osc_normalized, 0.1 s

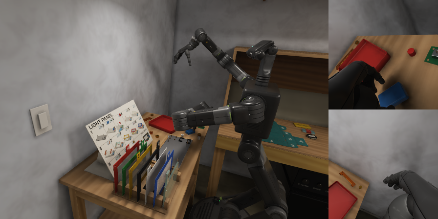R 519 -163 474, 0 0 -100, 100 0 0, 96, tips 15 -12 123, 21 106 124, 4 106 125, -13 107 122, -28 104 102. L 373 -72 37, 1 0 -100, -88 48 -1, 31, tips 15 -15 124, 15 -79 126, 6 -44 74, -10 -40 66, -22 -38 60. Base. Camera 31 1109 656, 40 -84 -37, -89 -45 6

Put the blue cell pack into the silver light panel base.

[0.000, 0.000, 0.000, 0.000, 0.000, 0.000, -1.00, 0.000, 0.000, 0.000, 0.000, 0.000, 0.000, 0.000, 0.000, 0.000, 0.000, 0.000, 0.000, 0.000, 0.000, 0.000, 0.001, 0.001, -0.038, 0.000, 0.000, 0.000, 0.34, 0.000, 0.000, 0.000, 0.000, 0.000, 0.000, 0.000, 0.000, 0.000, 0.000, 0.000, 0.000, 0.000, 0.000, 0.000, 0.000, 0.000, 0.000]
